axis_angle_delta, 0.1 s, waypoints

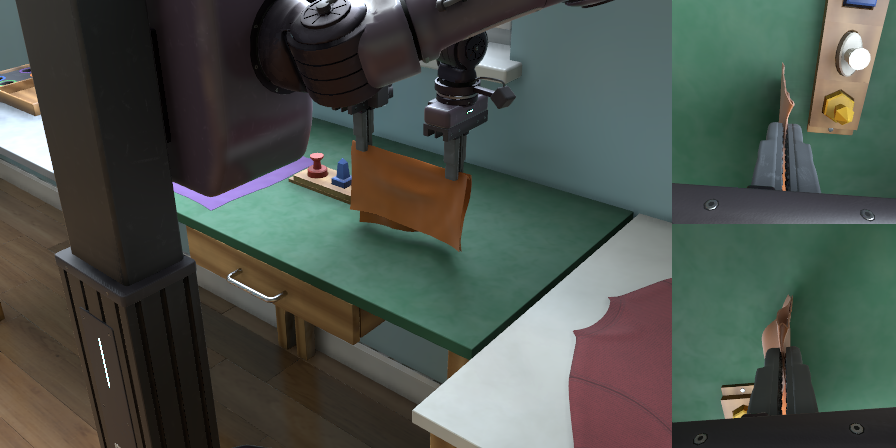R 406 -161 904, 0 -1 -100, -100 -1 1, 3. L 405 30 905, 0 -1 -100, 100 1 0, 2. Base. Camera -552 -809 1430, 64 61 -47, 68 -73 -4

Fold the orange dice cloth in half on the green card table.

right position: -0.8 3.3 -0.7; rotation: 0.99 -0.08 -0.15 0.2; gripper: 0.5
left position: -1.4 4.0 -0.7; rotation: 0.49 0.33 -0.80 0.6; gripper: 0.5
base: 0.0 0.0 0.0
